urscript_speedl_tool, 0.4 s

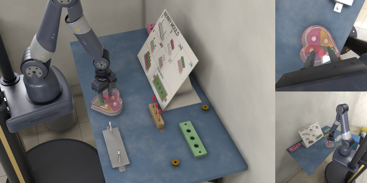R -175 1208 1200, 0 100 0, -68 -1 -74, 43. Base. Camera 2063, -2 70 71, 100 3 0

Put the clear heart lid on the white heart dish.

speedl(in_tool([0.002, 0.000, -0.091, 0.00, 0.00, 0.00]), a=5)
rq_move(155)
set_base([0.000, 0.000, 0.000])
